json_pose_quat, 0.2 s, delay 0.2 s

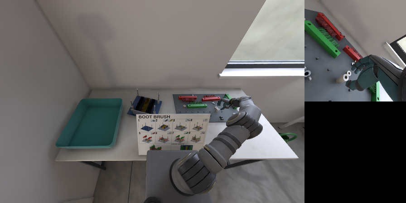R 519 -402 83, -1 0 -100, 100 1 -1, 29, tips 12 18 105, 20 60 105, 5 60 105. Base. Head 0 50. Camera 17 157 749, 64 0 -77, 0 -100 0
{"arm": {"position": [0.519, -0.402, 0.083], "rotation": [0.001, -0.705, -0.709, 0.003], "gripper": 0.029, "thumb": [0.012, 0.018, 0.105], "index": [0.020, 0.060, 0.105], "middle": [0.005, 0.060, 0.105]}, "base": [0.000, 0.000, 0.000], "head": [0.000, 0.871]}

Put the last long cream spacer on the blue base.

{"arm": {"position": [0.520, -0.399, 0.057], "rotation": [-0.002, -0.705, -0.709, 0.000], "thumb": [0.012, 0.019, 0.105], "index": [0.021, 0.061, 0.105]}}
